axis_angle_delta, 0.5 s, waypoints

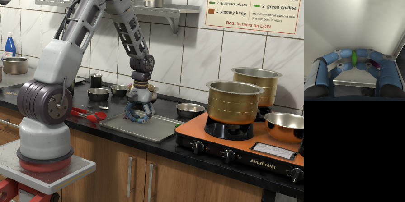R 778 -42 1, 1 0 -100, -13 99 0, 8, tips 18 -12 130, 18 12 130, -18 11 130, -18 -11 130. Camera -476 -845 509, 83 49 -27, 53 -85 6

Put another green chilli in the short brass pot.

position: 0.0 0.0 -0.1; gripper: 0.0; thumb: 0.0 0.3 -0.2; index: 0.0 -0.6 -0.3; middle: 0.0 -0.7 -0.2; ring: 0.0 0.7 -0.3
